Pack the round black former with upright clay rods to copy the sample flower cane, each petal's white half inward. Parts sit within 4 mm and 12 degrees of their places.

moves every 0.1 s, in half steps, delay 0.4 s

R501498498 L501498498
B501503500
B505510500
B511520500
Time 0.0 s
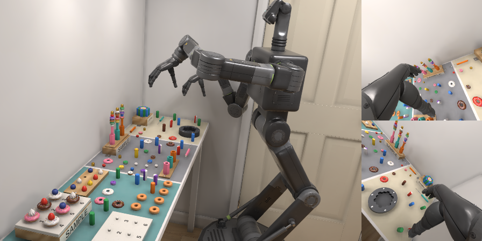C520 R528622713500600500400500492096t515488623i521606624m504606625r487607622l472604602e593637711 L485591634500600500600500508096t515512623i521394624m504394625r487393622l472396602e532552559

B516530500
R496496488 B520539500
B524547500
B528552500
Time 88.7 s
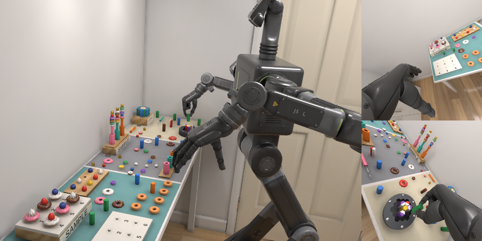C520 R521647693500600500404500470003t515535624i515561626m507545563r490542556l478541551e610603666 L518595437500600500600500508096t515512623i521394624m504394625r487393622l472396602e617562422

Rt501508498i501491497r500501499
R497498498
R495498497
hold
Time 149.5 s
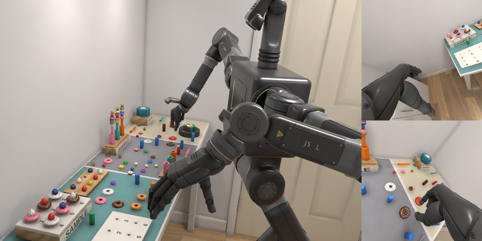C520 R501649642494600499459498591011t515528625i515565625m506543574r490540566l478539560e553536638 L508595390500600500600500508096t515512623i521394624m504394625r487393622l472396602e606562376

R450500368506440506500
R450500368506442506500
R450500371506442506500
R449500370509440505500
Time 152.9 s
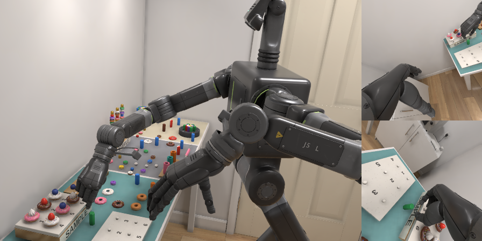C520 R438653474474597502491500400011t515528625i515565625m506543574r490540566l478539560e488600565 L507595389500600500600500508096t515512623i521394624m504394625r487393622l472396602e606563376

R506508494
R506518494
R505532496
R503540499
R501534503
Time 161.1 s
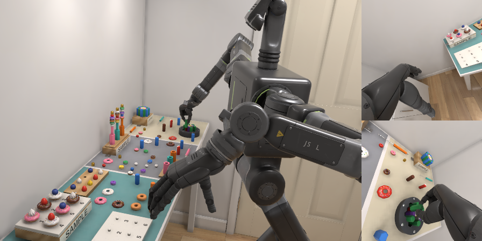C520 R519652680516597519427499568003t516535624i516561625m507545563r490543556l478541551e571541639 L508595390500600500600500508096t515512623i521394624m504394625r487393622l472396602e606563376

R498520499
R497522498
R497518498
R498514499
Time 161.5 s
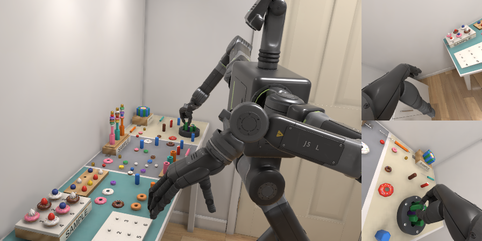C520 R519656680516597519427499568003t516535624i516561625m507545563r490543556l478541551e570545640 L508595390500600500600500508096t515512623i521394624m504394625r487393622l472396602e606563376

R498508499
hold
hold
hold
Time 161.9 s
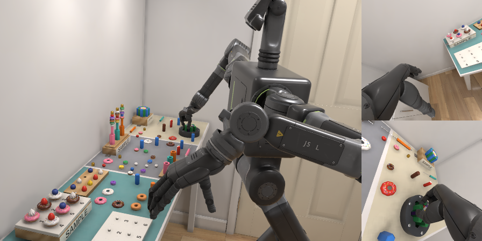C520 R519660680516597519427499568003t516535624i516561625m507545563r490543556l478541551e569548640 L508595390500600500600500508096t515512623i521394624m504394625r487393622l472396602e606563376

hold
hold
Rt500505499i500495499
Rt501500500i500499500
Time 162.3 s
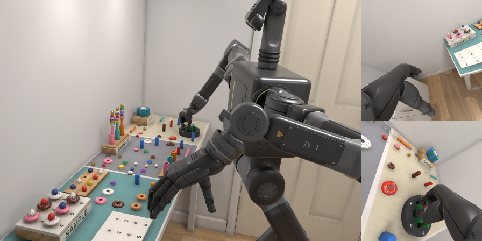C520 R519661680516597519427499568003t516535624i516561625m507545563r490543556l478541551e568548641 L508595390500600500600500508096t515512623i521394624m504394625r487393622l472396602e606563376

Rt500499500i500501500
Rt500498500i500502500
Rt500498500i500502500
Rt500498500i500503500
Rt500498500i500502500
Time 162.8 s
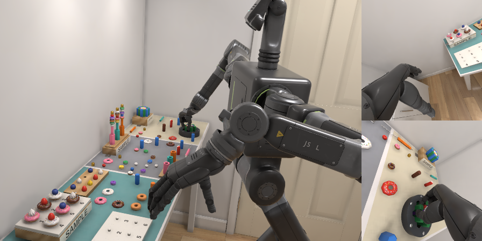C520 R519661680516597519427499568005t516534625i515562626m507545563r490543556l478541551e568548641 L508595390500600500600500508096t515512623i521394624m504394625r487393622l472396602e606563376

Rt500497500i500501500m500500502r500499502l500499503
Rm500499506r500498506
Rr500498504l501497504
R498492499r500498506l501499504
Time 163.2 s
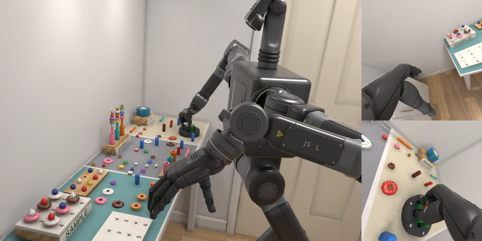C520 R519662680516597519427499568008t516531625i515565625m507545563r490543556l478541551e568549641 L508595390500600500600500508096t515512623i521394624m504394625r487393622l472396602e606563376

R498480499m500500502r500499505l501499504
R499462497500498500500m500500502
R498444492500496500500r500500502l500500502
R496444476497490501500m499500502r500500501
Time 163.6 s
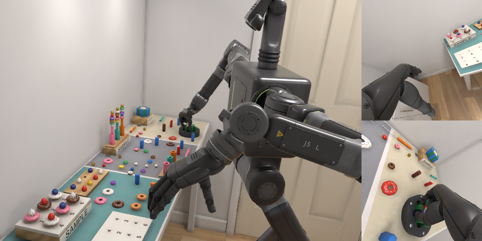C520 R519661680516597519427499568011t515529625i516565625m507544568r490541561l478539555e568549641 L508595390500600500600500508096t515512623i521394624m504394625r487393622l472396602e606563376

R492460453493482500500m499500502r500500501l500500501
R488478424488470500500m500500502
R483490398484456499500m500500502
R481496378483448501500m500500502
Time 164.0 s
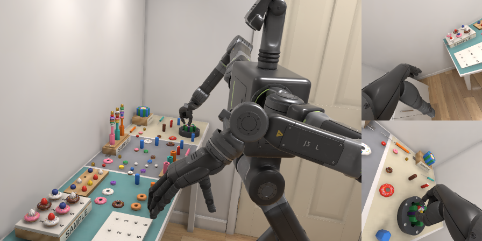C520 R519653679515597519425499567010t515529625i516565625m507544570r490540565l479539559e571543639 L508595390500600500600500508096t515512623i521394624m504394625r487393622l472396602e606563376

R480500368483444501500m500500502
R479500363483442504500
R479498363482440506500
R482502374484446507500
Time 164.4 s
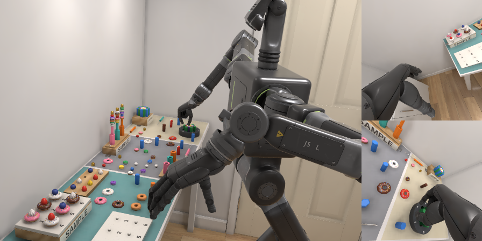C520 R516649662511598514411504546010t515529625i516565625m506543572r490540566l479539559e576537637 L508595390500600500600500508096t515512623i521394624m504394625r487393622l472396602e606563376

R483510393488454504500
R487516419491466504500
R489518449493476503500
R493514472496488502500
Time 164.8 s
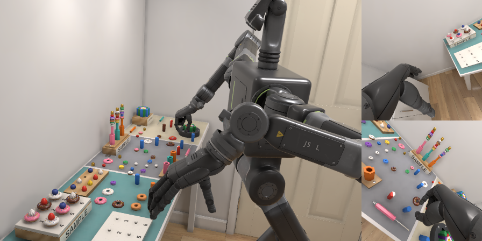C520 R512649633504600505400504505010t515529625i516565625m506543574r490540566l479539559e579537636 L508595390500600500600500508096t515512623i521394624m504394625r487393622l472396602e606563376

R496508488
hold
R497498501500500500500
hold
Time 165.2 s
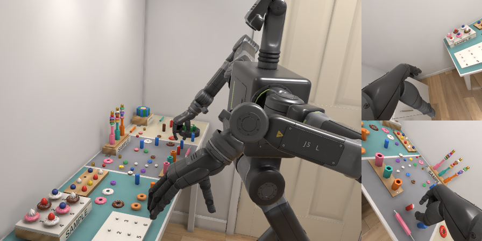C520 R510652618500600500402500482010t515529625i516565625m506543574r490540566l479539559e578542638 L507595390500600500600500508096t515512623i521394624m504394625r487393622l472396602e606563375

Rt499497500i499503500
R495500497
R494506494t500497500
R492514490500498500500
R493526493
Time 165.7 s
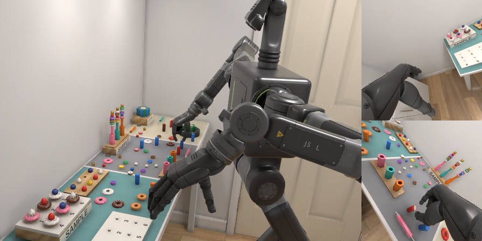C520 R510653617500600500402500481010t515529625i516565625m506543574r490540566l479539559e578544638 L508595390500600500600500508096t515512623i521394624m504394625r487393622l472396602e606563376

R493538496
R497540501
R498530499
R498516499
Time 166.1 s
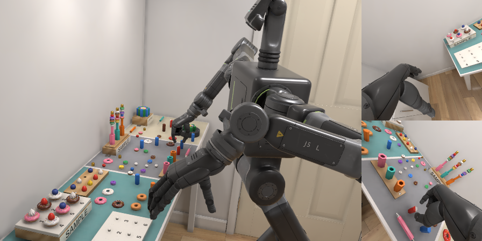C520 R509655615500600500402500480015t515526625i515568626m506543574r490540566l479539559e577545639 L508595390500600500600500508096t515512623i521394624m504394625r487393622l472396602e606563376

R498504499
hold
hold
hold
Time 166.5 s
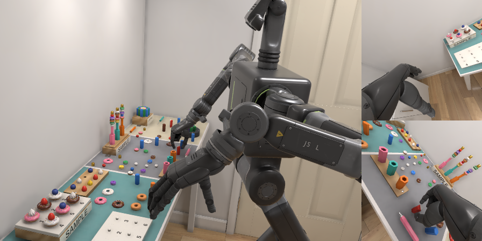C520 R508662615500600500402500480015t515525625i515568626m506543574r490540566l479539559e576553640 L508595390500600500600500508096t515512623i521394624m504394625r487393622l472396602e606563376

hold
R499500502
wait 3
Rt500506500i501494500
hold
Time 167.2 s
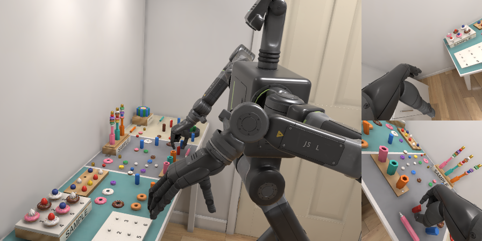C520 R508663615500600500402500480015t515525625i515568626m506543574r490540566l479539559e576554640 L508595390500600500600500508096t515512623i521394624m504394625r487393622l472396602e606563376

Rt500506500i501494500
Rt500505500i500494500
Rt500505500i500495500
Rt500501499i500498499
Rt500505498i501495498m500500499r500500499l500500499
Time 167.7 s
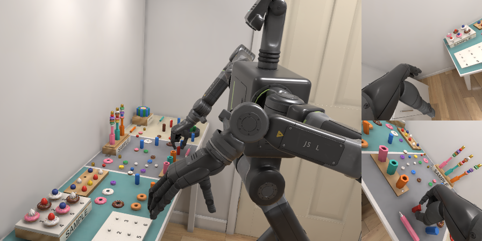C520 R508663615500600500402500481008t515530625i516563626m506543574r490540566l479539559e576554640 L508595390500600500600500508096t515512623i521394624m504394625r487393622l472396602e606563376

Rt501509497i502491497m500500497r500500497l501500497
R498498499i501492497
R498494499m500500497r500500497l501501497
R498490499m500500497r500500497l501501497
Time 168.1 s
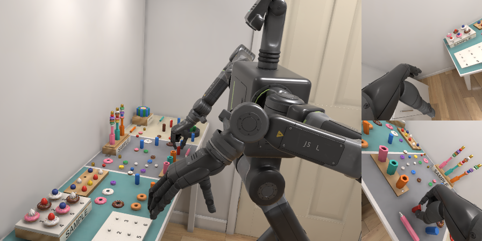C520 R508663615500600500402500481005t515532625i516561626m506543574r490540566l479539559e576554640 L508595390500600500600500508096t515512623i521394624m504394625r487393622l472396602e606563376

R498488499m500500497
R498482499m500500497r500500497l500500498
R497474501
R499466502m500500497r500501497l500500498
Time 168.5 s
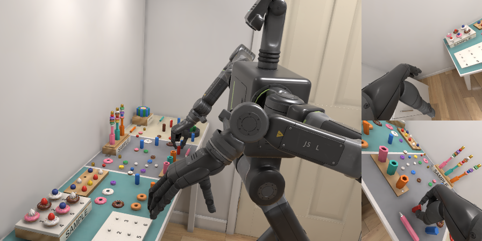C520 R509662615500600500402500481004t515533624i516560625m507544571r490540562l479539556e576553640 L508595390500600500600500508096t515512623i521394624m504394625r487393622l472396602e606563376

R498454503
R502444515m500500497r500501498l500501498
R507434535500498500500
R515440559m500501498r499501499l500501499
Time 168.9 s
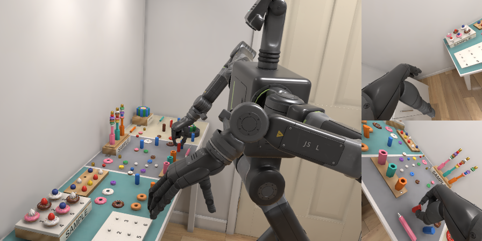C520 R508658615500600500402500480004t515533624i516560625m507544567r490540559l479540553e576550640 L508595390500600500600500508096t515512623i521394624m504394625r487393622l472396602e606563376

R521460584500496500500
R525482605500496500500
R528492618500494500500m500500499r500501499l500501500e521508496
R532498628498494499500e517522503
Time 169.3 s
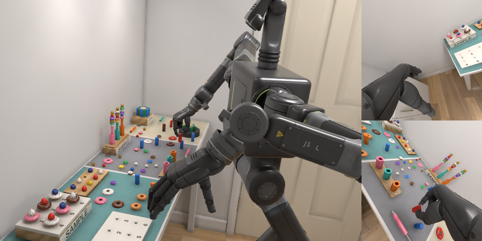C520 R510646620500600500402500480004t515533624i516560625m507544564r490541557l478541551e578538637 L508595390500600500600500508096t515512623i521394624m504394625r487393622l472396602e606563376

R533500629
R532502628501496498500
R532500623503494499500
R528506611500494500500
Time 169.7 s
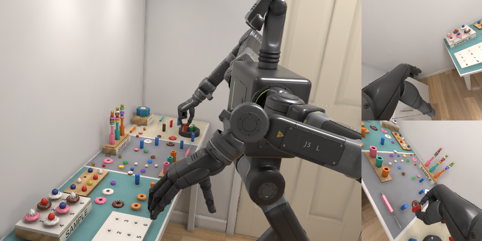C520 R516642643499600500403500476004t515533624i516560625m507545563r490542556l478542551e583534634 L508595390500600500600500508096t515512623i521394624m504394625r487393622l472396602e606563376

R524516595500496500500
R517522572
R511520547503498499500
R504512524
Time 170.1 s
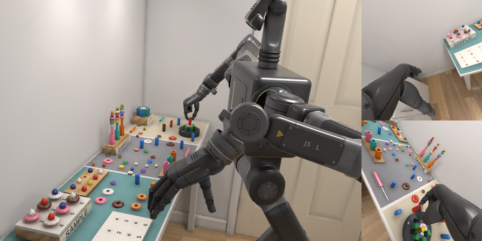C520 R523643669500600500404500473004t515533624i516560625m507545563r490543556l478542551e582541637 L508595390500600500600500508096t515512623i521394624m504394625r487393622l472396602e606562376

R500504507
hold
hold
hold
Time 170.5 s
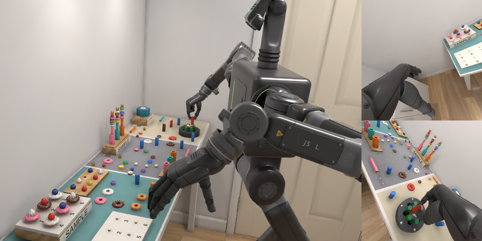C520 R527647683500600499404499471004t515533624i516560625m507545563r490543556l478542551e575550640 L507595390500600500600500508096t515512623i521394624m504394625r487393622l472396602e606562375

hold
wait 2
R499498497
hold
hold
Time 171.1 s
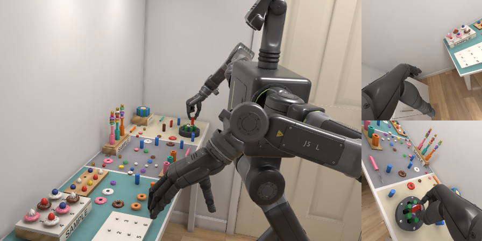C520 R527648683500600500404500471004t515533624i516560625m507545563r490543556l478542551e574551640 L508595390500600500600500508096t515512623i521394624m504394625r487393622l472396602e606562376

hold
R497504498499500497500
R497512498501502494500
R497516498
R497514498
R497514498
R498516499
R498516499
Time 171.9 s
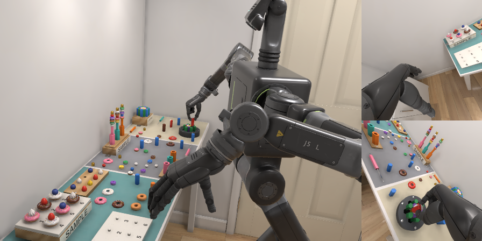C520 R527649683502600500404502471004t515533624i516560625m507545563r490543556l478542551e573552640 L508595390500600500600500508096t515512623i521394624m504394625r487393622l472396602e606562376

R497516498
R497516498
R498514499
R499508497
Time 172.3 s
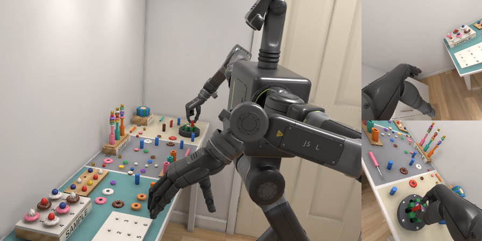C520 R527653683502600501404502472004t515533624i516560625m507545563r490543556l478542551e572554641 L508595390500600500600500508096t515512623i521394624m504394625r487393622l472396602e606562376

hold
hold
hold
hold
